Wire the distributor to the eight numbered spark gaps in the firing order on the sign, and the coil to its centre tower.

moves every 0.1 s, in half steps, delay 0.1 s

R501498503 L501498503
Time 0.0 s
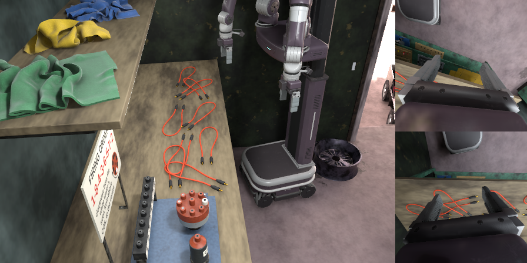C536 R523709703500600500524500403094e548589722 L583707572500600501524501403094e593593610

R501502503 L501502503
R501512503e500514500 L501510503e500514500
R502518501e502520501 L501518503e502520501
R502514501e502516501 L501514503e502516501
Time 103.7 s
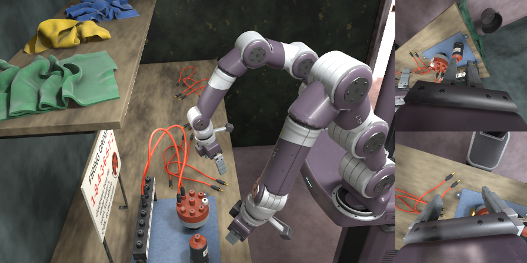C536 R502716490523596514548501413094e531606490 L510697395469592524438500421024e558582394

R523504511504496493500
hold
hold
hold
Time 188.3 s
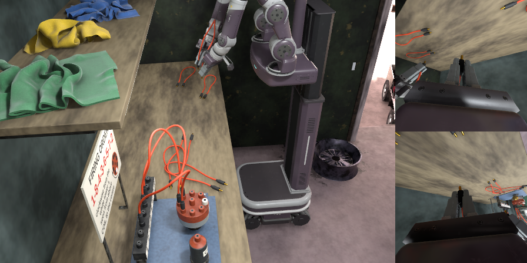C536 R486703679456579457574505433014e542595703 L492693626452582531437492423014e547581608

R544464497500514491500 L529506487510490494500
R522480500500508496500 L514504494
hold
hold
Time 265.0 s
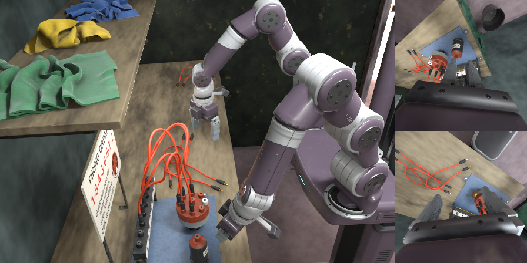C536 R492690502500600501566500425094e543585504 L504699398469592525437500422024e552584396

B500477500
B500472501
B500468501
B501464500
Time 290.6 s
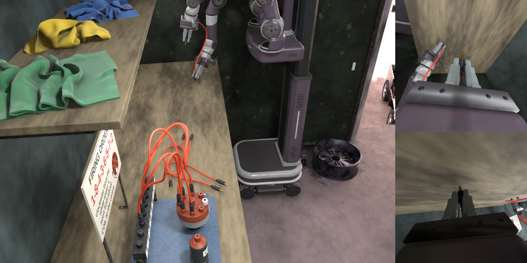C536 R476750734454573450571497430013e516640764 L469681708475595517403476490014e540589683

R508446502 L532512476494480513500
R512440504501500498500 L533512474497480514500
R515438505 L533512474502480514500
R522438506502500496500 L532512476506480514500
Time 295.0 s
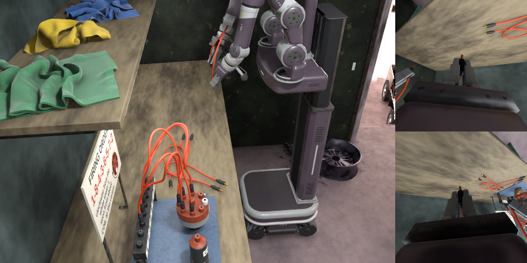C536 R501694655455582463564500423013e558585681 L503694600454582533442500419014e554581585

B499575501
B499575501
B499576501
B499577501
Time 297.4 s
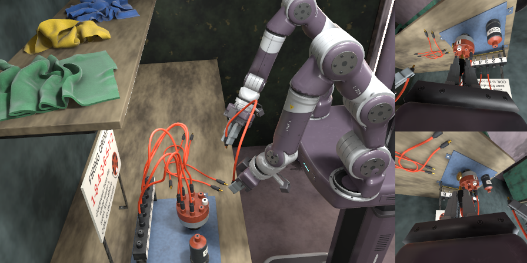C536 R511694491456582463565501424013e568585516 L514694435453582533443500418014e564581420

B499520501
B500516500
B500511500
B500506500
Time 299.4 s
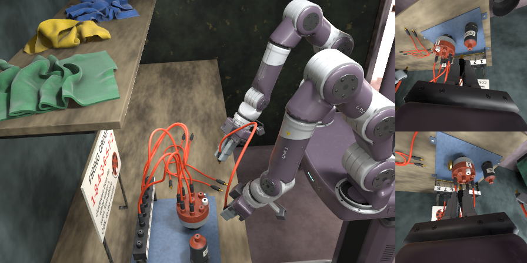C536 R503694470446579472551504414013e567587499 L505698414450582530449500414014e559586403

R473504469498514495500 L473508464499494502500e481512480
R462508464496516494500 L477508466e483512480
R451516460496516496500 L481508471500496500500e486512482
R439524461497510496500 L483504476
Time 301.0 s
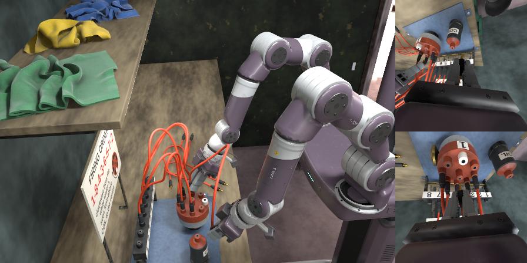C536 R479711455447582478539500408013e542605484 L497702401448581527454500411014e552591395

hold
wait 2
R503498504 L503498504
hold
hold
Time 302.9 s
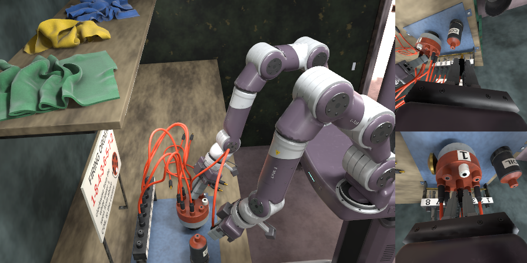C536 R479720455445581478538500408013e538612481 L497702402448581527454500411014e552591395

R501532503503500495500
R501532503504500493500
R501534503
R501538503
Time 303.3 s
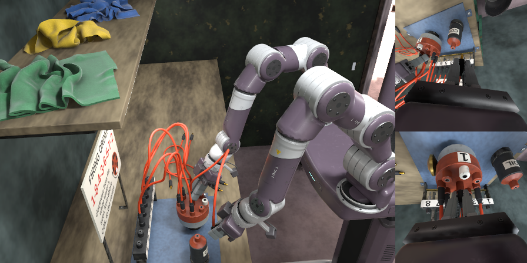C536 R479721454446581478538500408013e538613481 L497701402448581527454500411014e552591395

hold
R500534504
R503516504502500496500
R504498504501500498500
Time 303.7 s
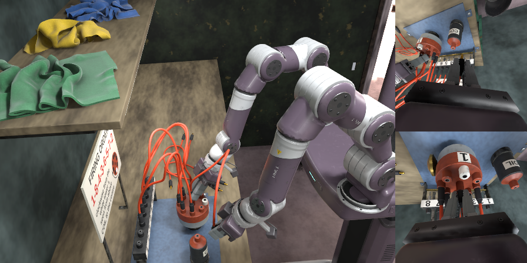C536 R479721454446581478538500408013e537613481 L497702402448581527454500411014e552591395

R504494504
hold
L507494504500500500500
hold
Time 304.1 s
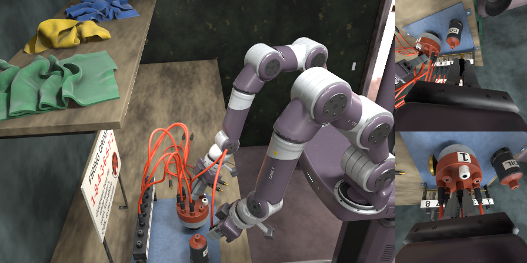C536 R479721454446581478538500408013e538612481 L496702401448581527454500411014e552591395

hold
hold
R504494504500500500511
hold
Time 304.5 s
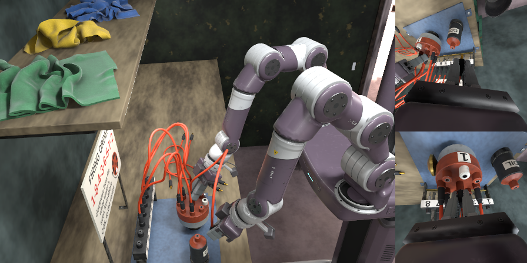C536 R479721454446581478538500408013e538612481 L496702402449581527454500411014e552590396

hold
hold
R501498503
R509486504
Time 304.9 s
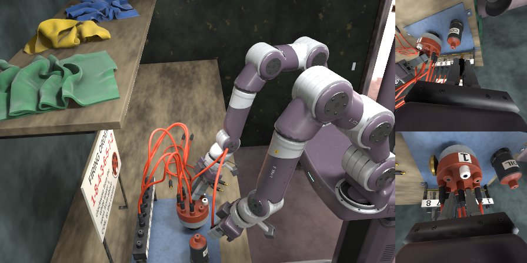C536 R479721455446581478538500408024e539612482 L497702402448581527454500411014e552591396

R521472508
R530462511
R536458513 L505496503
R539456515 L515488510
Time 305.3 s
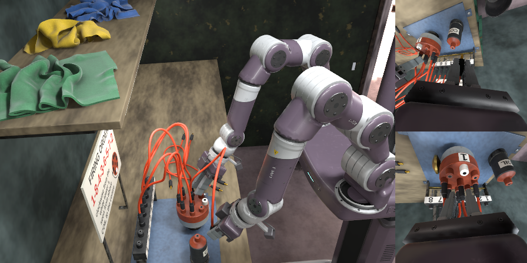C536 R483715457446581478538500408024e542607483 L496702402449581527454500411014e552591395

R545454518 L522482520
R556446526502500496500 L506486538
R565440535505498494500 L485496553500502500500
R562446542509492487500 L461514552
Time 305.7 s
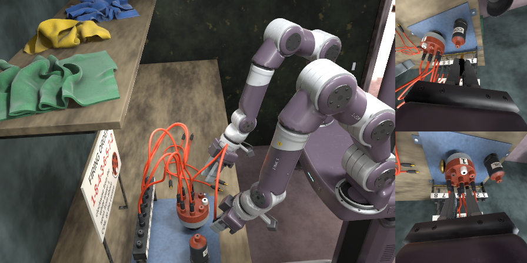C536 R494704461447582478538500408024e552597487 L498699407449581527454500411014e554588399

R551458545515486478500 L446526542
R538470545518484473500 L451530527
R531478542518484473500e513474520 L467528517
R524482541518482473500e500482513 L481528511
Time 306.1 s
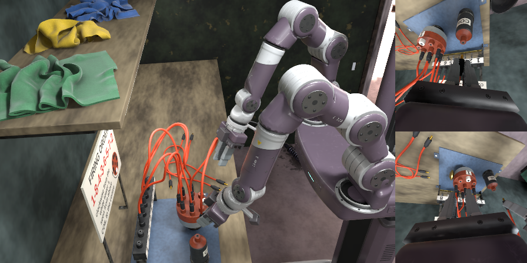C536 R504696470462591483547503412024e563587495 L488705415449582527453500412014e546593403

R523486540518482473540e493488510 L488530507499498502500
R521486539518482473540e489494508 L493532505
R519486538518482473540e488496505 L496528504
R518486536515482474534e487500505 L499518502
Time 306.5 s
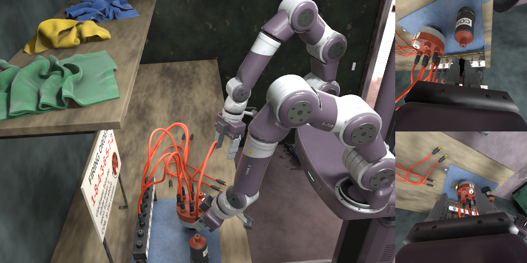C536 R508692478482598491559504420069e563584497 L485712417449581527454500411014e541599404

R517486533514484476500e485502504
R514488527512488481500e486502502
R511492519509490487500e487502500
R506496510e491502500
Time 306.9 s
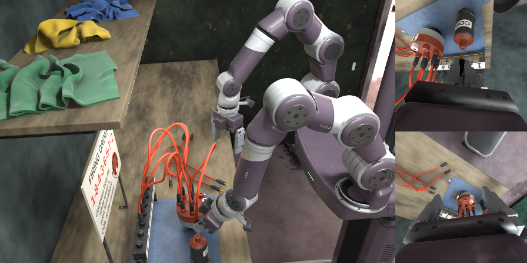C536 R511690484498600499568500426094e560583498 L485713417448581527454500411014e539601404

Re496502500
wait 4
R503500499
hold
hold
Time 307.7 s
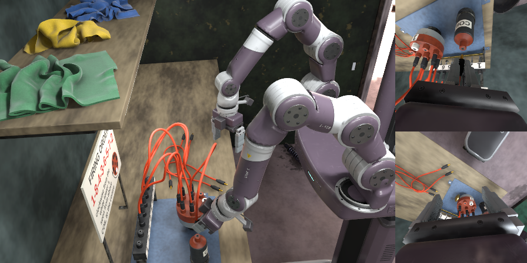C536 R511690485500600500569500427094e560584498 L485713417448581527454500411014e539601404

hold
L498512504
L496526504
L497526505
L499520502
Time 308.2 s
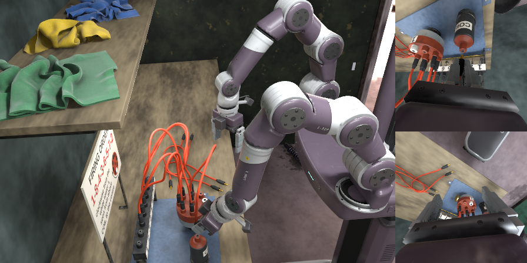C536 R511690485500600500569500427094e560584498 L484716417449582527454500411014e537604405

L502518501
L503520499
L502528501
L499526502499500497500
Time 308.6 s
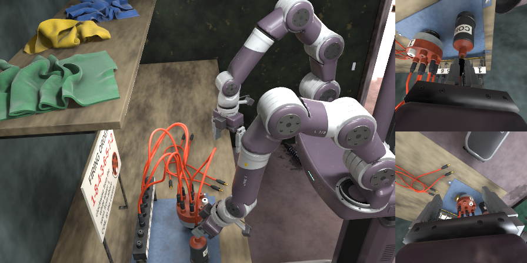C536 R512690485500600500569500427094e560584498 L484720417448581527454499411014e535607404

L499524502
L498528504
L496530503498500495500
L496530503
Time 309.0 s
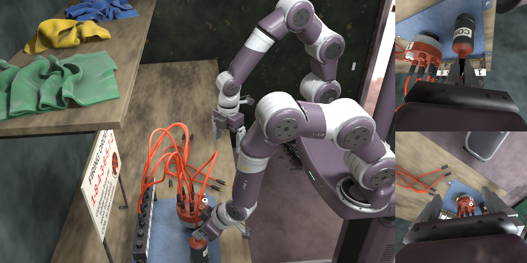C536 R512690485499600500569500427094e559584498 L484722417448581526454499411014e534609404

L496532503
L496536503
L496536503497500492500
L496534503
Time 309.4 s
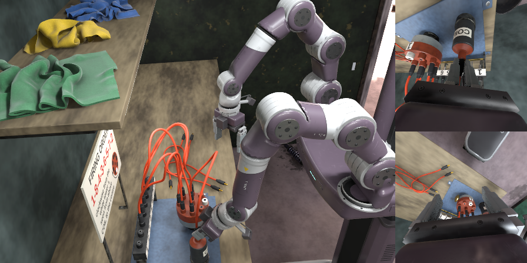C536 R513690485499600500569501427094e559584498 L484722417447581527454499411014e534610404

L498518504498500495500
L499502502499500497500
L501500503
L501498503
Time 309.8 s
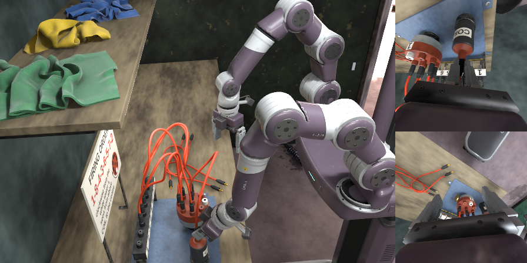C536 R511690485500600500569500427094e559584498 L484722417448581527454500411014e534609404

R504498500500500500500
R504498502
L501498503500500500510
hold
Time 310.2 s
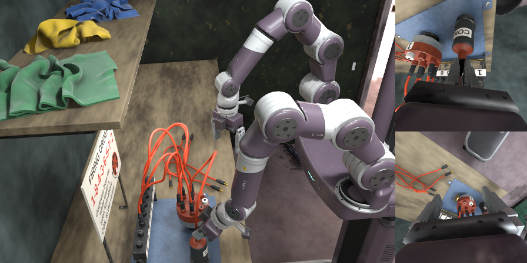C536 R511690485500600500569500427094e559584498 L484722417448581527454500411014e534609404

hold
L502498501
L503496499
L512484495
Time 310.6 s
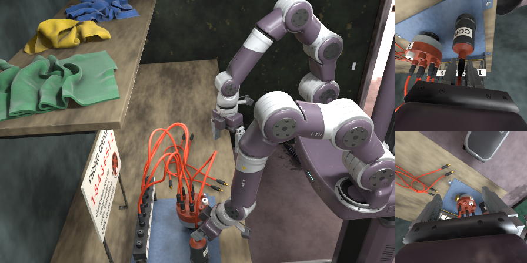C536 R511690485500600500569500427094e560584498 L484722417448581527454500411024e534609404

L521470488
L532460485
L538454481
L545450477
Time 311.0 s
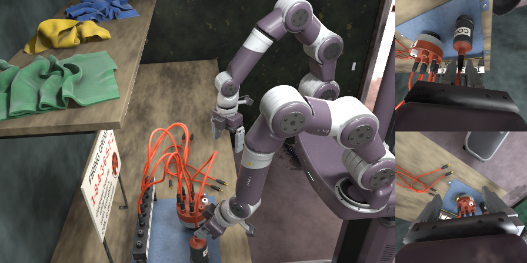C536 R511690485500600500569500427094e560584498 L488717415448581527454500411024e538603403

L551446474
L561442467501502498500
L567442464501504494500
L559456467498506490500
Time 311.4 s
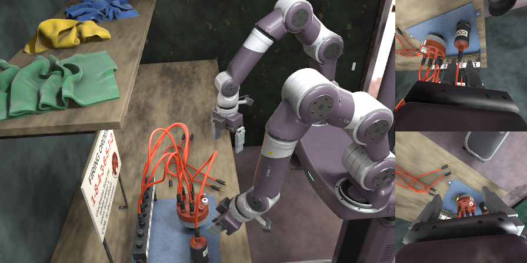C536 R511690485500600500569500427094e559584498 L498705409448581527453500412024e550592399

L545472471497508487500
L535486475494510486500
L529492477492512485500
L524496478489512486500
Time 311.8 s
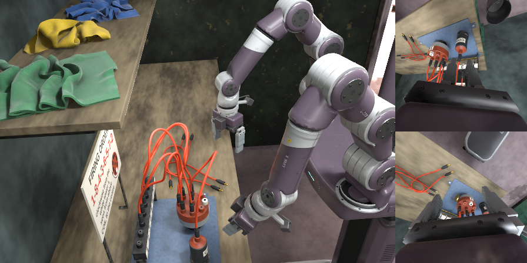C536 R511690485500600500569500427094e559584498 L509698403457586528449502414024e558585397

L523496480489512486500
L519496485489510490500
L514498489492506494500
L507498495495504497500
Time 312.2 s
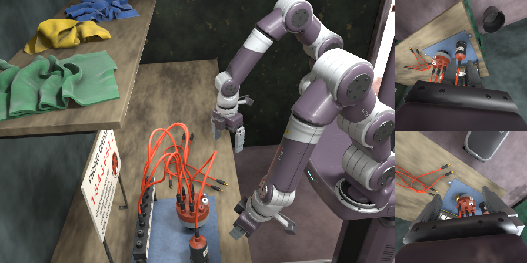C536 R511690485500600500569500427094e559584498 L513698399467591525442501419024e560582397

hold
hold
L502500501
B500495500
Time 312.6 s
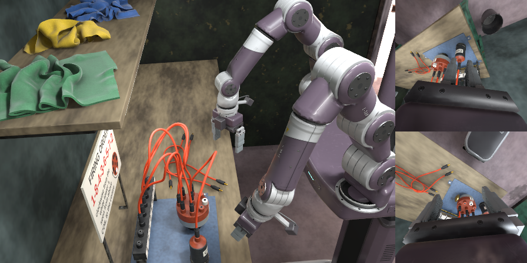C536 R511690485500600500569500427094e559584498 L514697398469592523440500420024e561582397

B501487500
B503476500
L502496510 B504467499
B505458499
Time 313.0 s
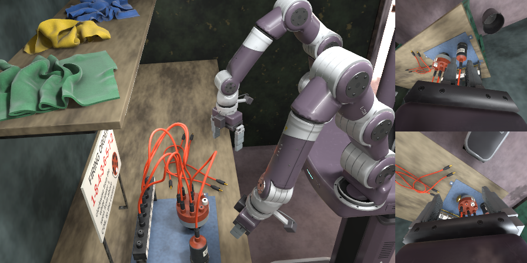C536 R511690489500600501569501427094e559584503 L513698402468592524440500420024e560582402

B505451499
B506444499
B506439499
B507435499
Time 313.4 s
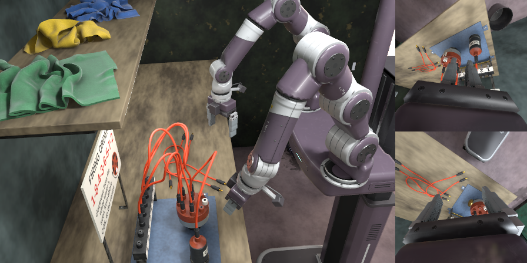C536 R507690510500600500569500427094e555584524 L509698423469592523440500420024e556582422

B507432499
B508431499
B508430499
B507432499
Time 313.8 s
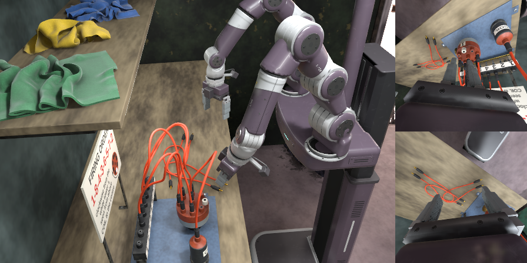C536 R503690539500600500568500427094e551584552 L505698452469592524440500420024e551582451

B506435499
B506439499
B506445499
B506452499
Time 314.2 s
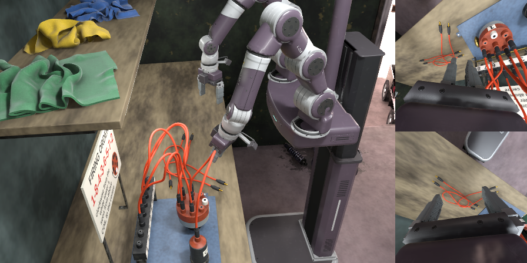C536 R498690568500600500568500427094e547584580 L500697481469592523440500420024e547582479

B505459499
B503467500
B502477500
B502487500
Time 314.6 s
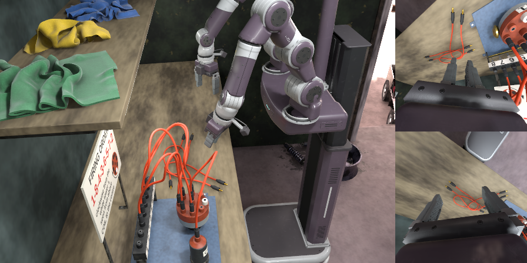C536 R495690586500600500568500427094e544584598 L497698499469592523439500420024e544582497

hold
hold
hold
hold
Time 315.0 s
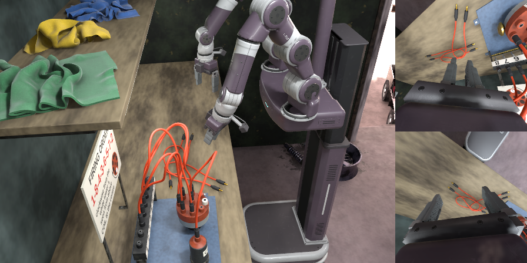C536 R495690589500600500568500427094e543584601 L496698502469592524439500420024e543582500

hold
R493512501500506500460 L494506508498498504482
R478528494500512500460 L488518507496494504500
R465548485500520500460 L479532507492490507500
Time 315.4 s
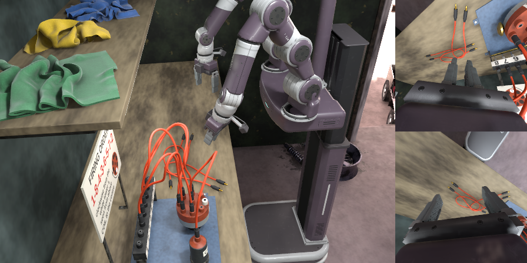C536 R494691589500600500567500426083e542584601 L496698502468592523440499420006e542583500

R454562480500526500469 L474540507490486506500
R448572479499530502500 L473546509487484505500
R444576479499532502500 L472548511487484503500
R444578477499532502500 L474548512488482501500
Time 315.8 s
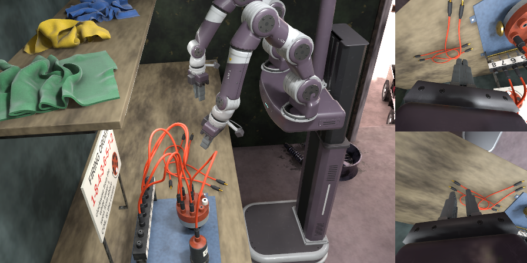C536 R485704585501600501553500415023e529594597 L490707503463592513448491415001e536589503

R444578477499532502500 L474548512490480497500
R444578477499532502500 L476548513490480493500
R443578476498534504500 L476548513491480491500
R443578476498534504500 L477550515495478488500
